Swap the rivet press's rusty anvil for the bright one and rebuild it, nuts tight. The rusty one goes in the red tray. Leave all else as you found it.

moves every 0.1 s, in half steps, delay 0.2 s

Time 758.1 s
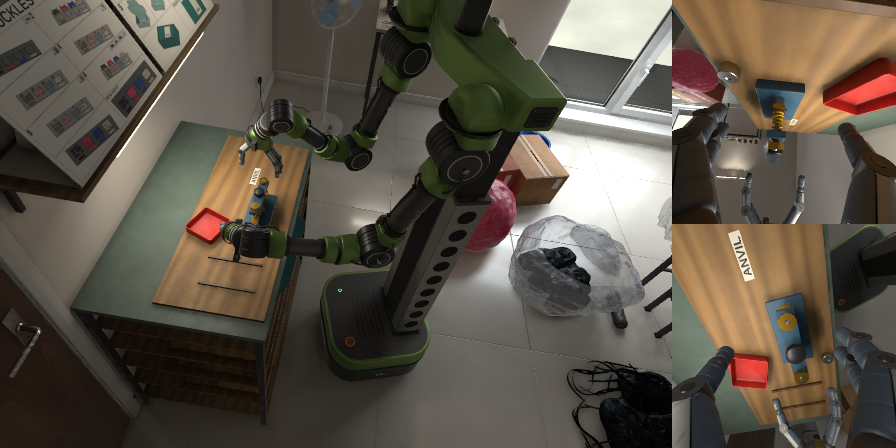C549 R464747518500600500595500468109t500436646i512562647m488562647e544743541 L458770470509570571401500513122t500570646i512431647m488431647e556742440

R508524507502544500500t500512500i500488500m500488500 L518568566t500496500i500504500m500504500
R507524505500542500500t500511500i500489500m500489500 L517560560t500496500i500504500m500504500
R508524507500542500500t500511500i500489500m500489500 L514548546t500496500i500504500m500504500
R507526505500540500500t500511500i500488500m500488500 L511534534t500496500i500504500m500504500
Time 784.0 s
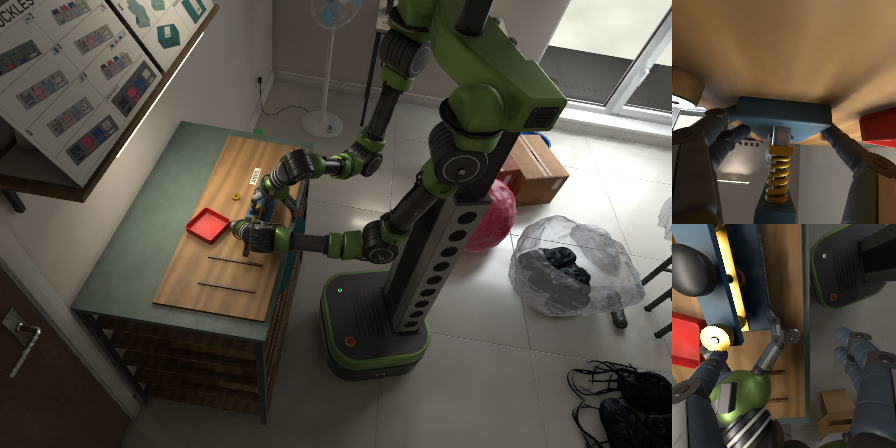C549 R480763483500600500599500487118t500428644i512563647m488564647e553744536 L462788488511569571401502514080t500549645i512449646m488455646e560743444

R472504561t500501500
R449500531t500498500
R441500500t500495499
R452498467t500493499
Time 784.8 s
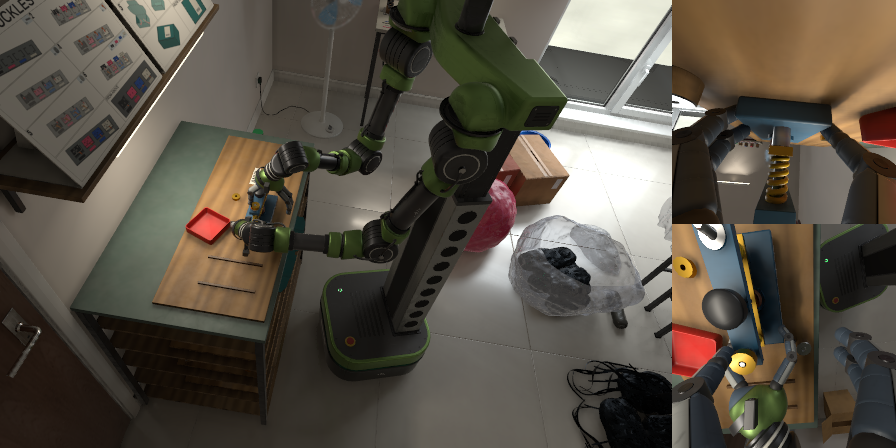C549 R474763490500600500599500485113t500433645i512563647m488564647e551744537 L462788488512569571401502514080t500549645i512449646m488455646e559743444

R560498502t500505501
R548498533t500508502
R530498555t500509502
R500500567t500506502
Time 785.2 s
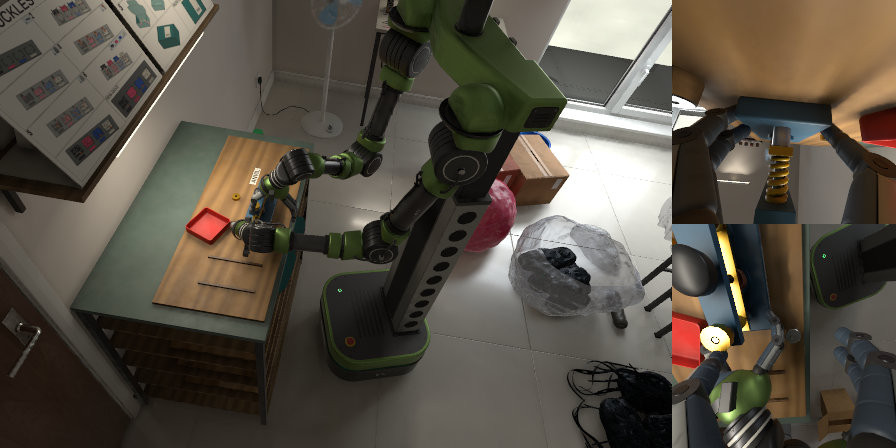C549 R480763483500600500599500487118t500428644i512563647m488564647e553744536 L462788488511569571401502514080t500549645i512449646m488455646e560743444

R471502559
R449500529t500498500
R442500498t500494499
R452500467t500493498
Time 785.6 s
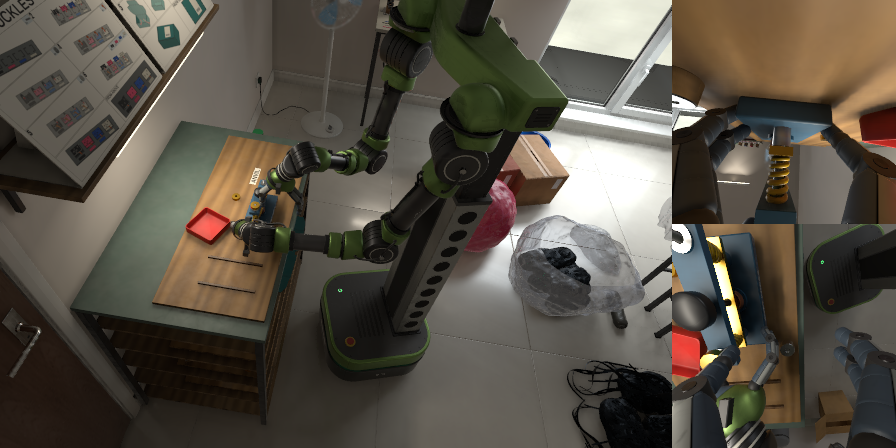C549 R482763492500600500599500487104t500442647i512563647m488564647e557746541 L462788488511569571401501514080t500549645i512449646m488455646e559743444

R471500447t500492498
R503498438t500496499
R532498448
R552496473
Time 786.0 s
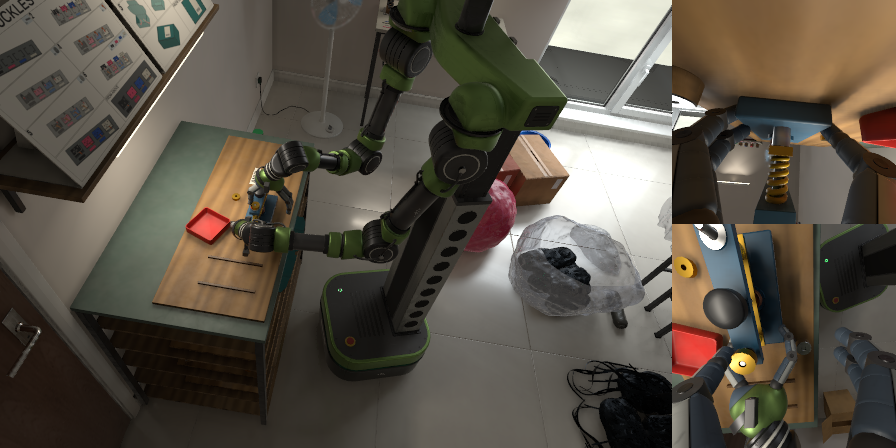C549 R474763490500600500599500485113t500433645i512563647m488564647e551744537 L462788488511569571401502514080t500549645i512449646m488455646e559743444

R560498502t500505501
R550498533t500507502
R532498557t500508502
R500500567t500506502
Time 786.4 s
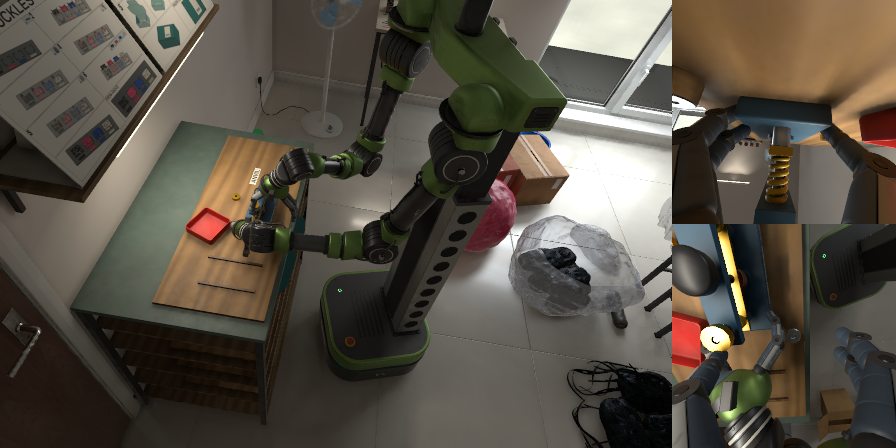C549 R480763483500600500599500487118t500429644i512563647m488564647e553744536 L462788488511569571401502514080t500549645i512449646m488455646e560743444

R469502559 Lt500456491i500538493m500532492
R448500527t500498500
R442500498t500495499
R454500467t500495499
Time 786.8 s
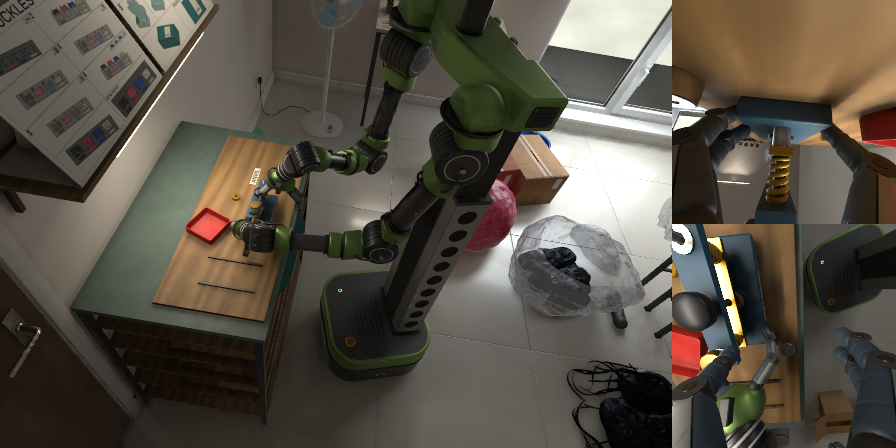C549 R482762492500600500599500487104t500442647i512563647m488564647e557746541 L462788488511569571401501514080t500549645i512449646m488455646e559743444

R474498446t500495499
R506498442t500499499
R533498450
R552498475
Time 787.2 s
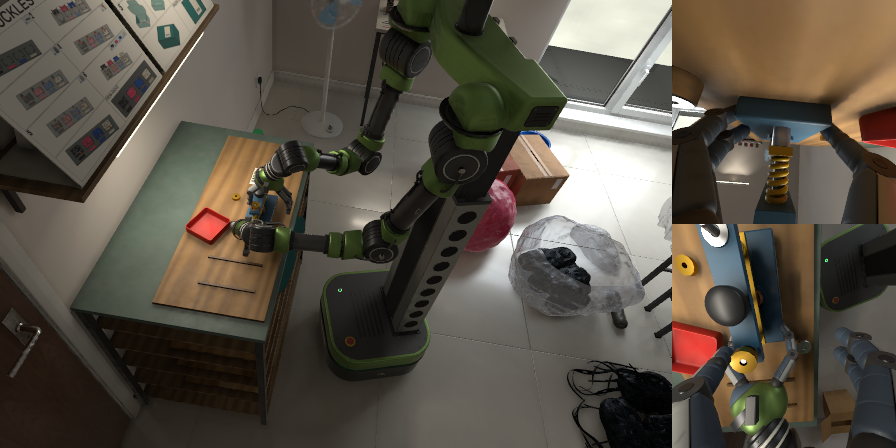C549 R474762490500600500599500485113t500433645i512563647m488564647e551744537 L462788488511569571401501514080t500549645i512449646m488455646e560743444

R560500502t500505501
R550500533
R530500555t500505502
R499502564
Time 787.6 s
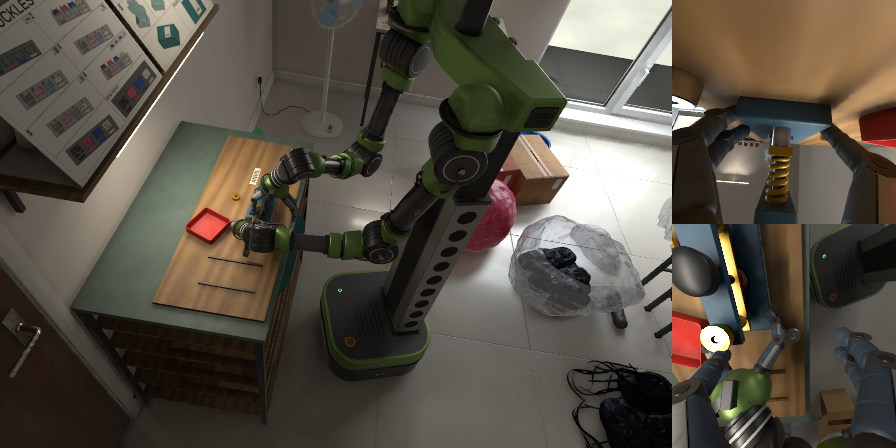C549 R480762483500600500599500487114t500432644i512563647m488564647e553744536 L462788488511569571401501514080t500549645i512449646m488455646e560743444

R470500551t500499500
R450500525t500496499
R445500499t500494499
R459500490
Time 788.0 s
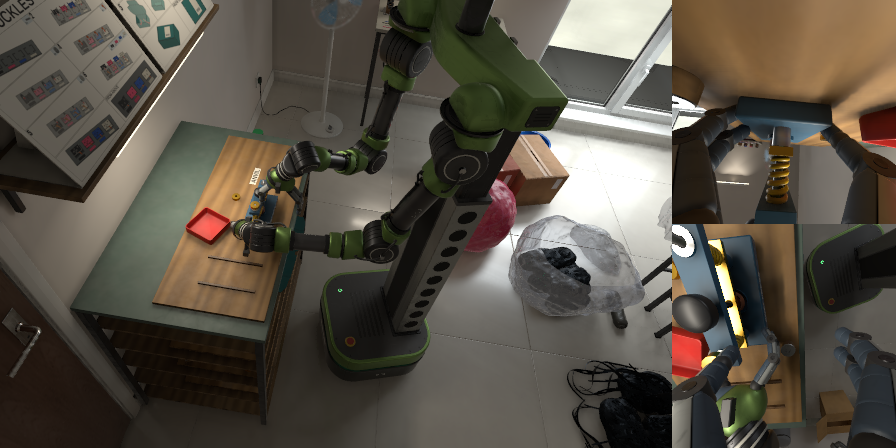C549 R482762492500600500599500486106t500440647i512563647m488564647e556746541 L462788488511570571401501514080t500549645i512449646m488455645e559743444

R477498488t500497499
hold
hold
Rt500501500
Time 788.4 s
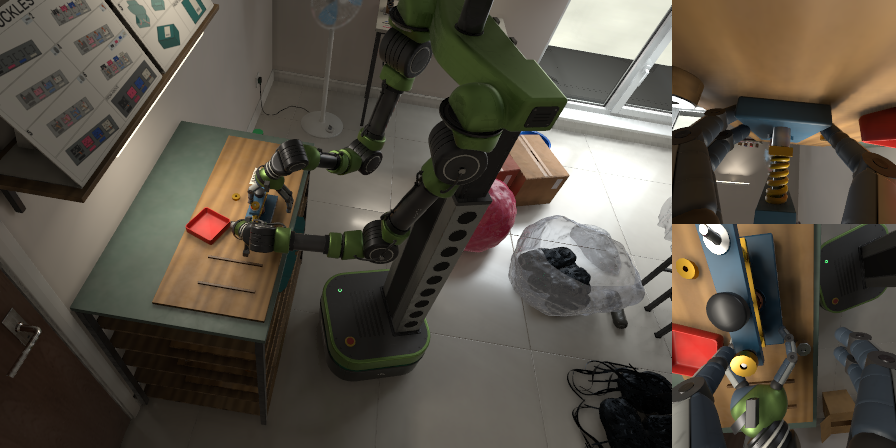C549 R474763492500600500599500486112t500434646i512563647m488564647e552745539 L462788488511569571401501514080t500549645i512449646m488455645e560743444

hold
R495500495
R483500485
R478500482
R483500487
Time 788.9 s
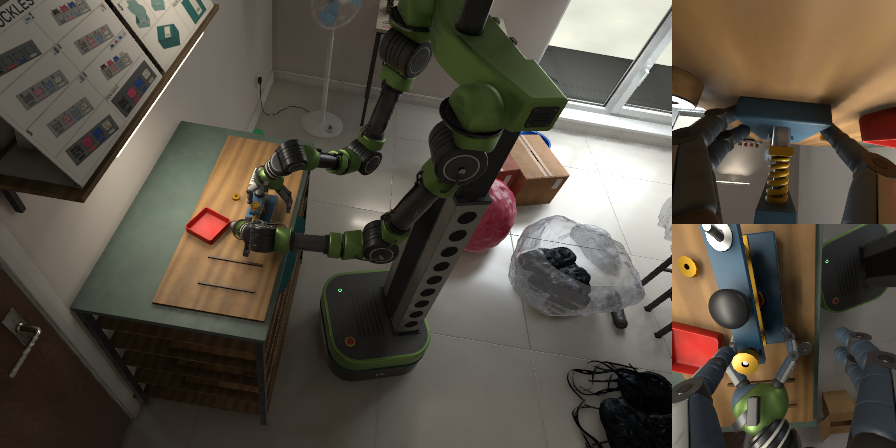C549 R474762492500600500599500486111t500435645i512563647m488564647e552744538 L462788488511569571401501514080t500549645i512449646m488455645e560743444

hold
hold
hold
R486498503t500505500i500497499m500496500
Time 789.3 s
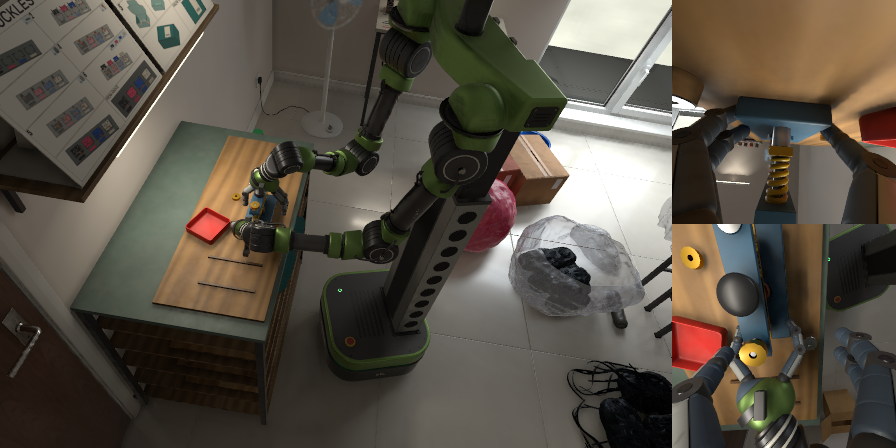C549 R471762489500600500599500486111t500435645i512563647m488564647e549743536 L462788488511569571401501514080t500549645i512449646m488455645e560743444

R470498504t500513500i500489499m500488500
R458498507t500513500i500489500m500488500
R457498507t500513500i500488500m500488500
R466498505t500513500i500487500m500488500
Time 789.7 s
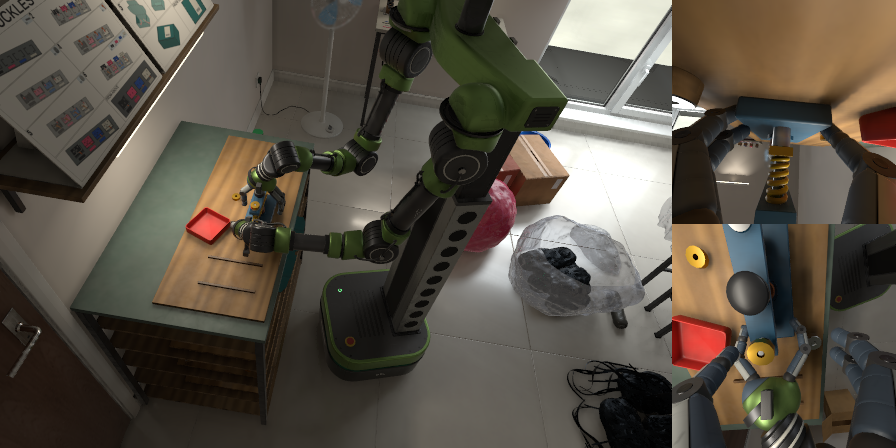C549 R468762490500600500599500486096t500443645i512556646m488556647e548743536 L462788488511569571401501514080t500549645i512449646m488455645e560743444

R480498502t500513500i500488500m500488500
Rt500512500i500488500m500488500
R498498500t500512500i500488500m500488500
Rt500512500i500488500m500488500
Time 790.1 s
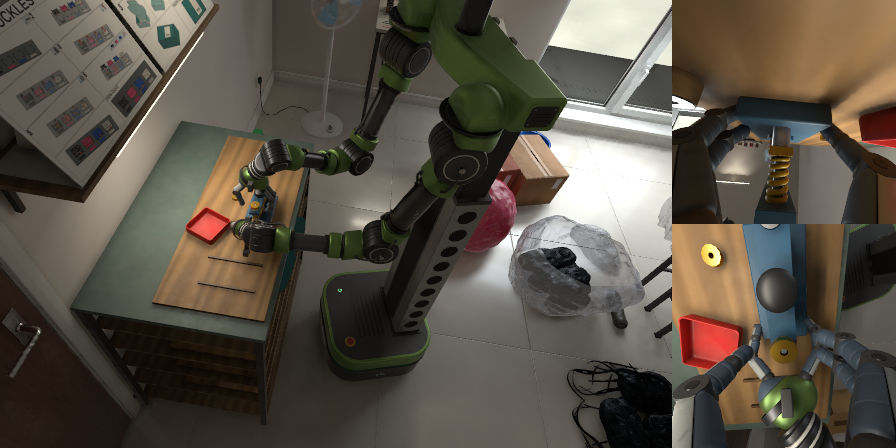C549 R462762491500600500599500486066t500459645i512542647m488542647e544742534 L462788488511569571401501514080t500549645i512449646m488455645e560743444

Rt500512500i500488500m500488500
Rt500512500i500488500m500488500
Rt500512500i500488500m500488500
Rt500507500i500488500m500488500
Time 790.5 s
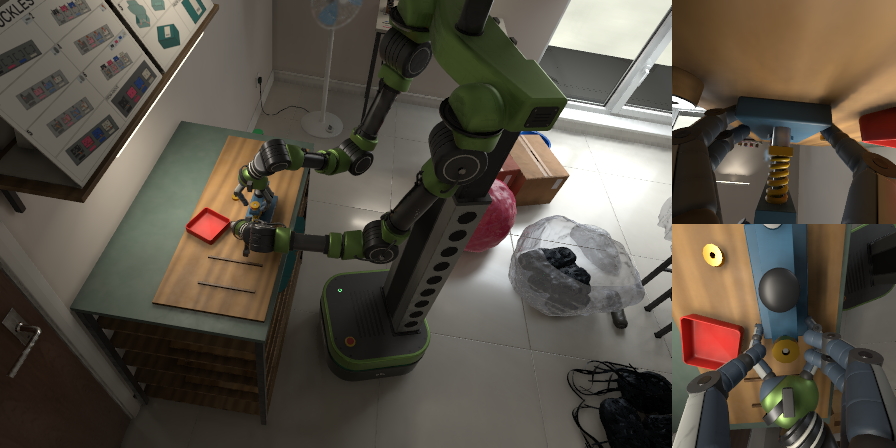C549 R462762491500600500599500486038t500473645i512528647m488528647e544742534 L462788488511569571401501514080t500549645i512449646m488455645e560743444

Rt500505500i500495500m500495500
Rt500502499i500499499m500499499
Rt500507497i500497498m500497498
Rt500510496i500494497m500493497
Rt500512496i500492497m500491497
